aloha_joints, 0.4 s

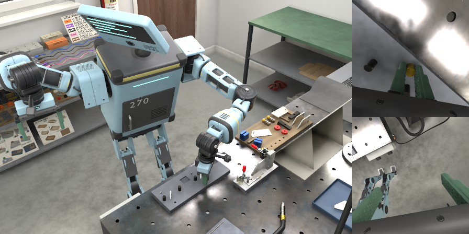R joints 26 122 13 98 126 -103 14, 336 -482 426, 0 0 -100, 0 -100 0, 110. L joints 95 22 -93 91 78 -83 111, 482 75 35, 0 0 -100, 66 -75 0, 16. Torso joints 469. Base. Camera 1329 -505 1125, -71 37 -59, 48 88 -2
[1.664, 0.391, -1.615, 1.596, 1.357, -1.445, 1.941, 0.15, 0.450, 2.136, 0.220, 1.713, 2.197, -1.805, 0.244, 1.00, 0.469, 0.000, 0.000, 0.000]

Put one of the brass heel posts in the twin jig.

[1.662, 0.391, -1.616, 1.596, 1.354, -1.442, 1.942, 0.28, 0.452, 2.136, 0.219, 1.713, 2.197, -1.806, 0.244, 1.00, 0.469, 0.000, 0.000, 0.000]
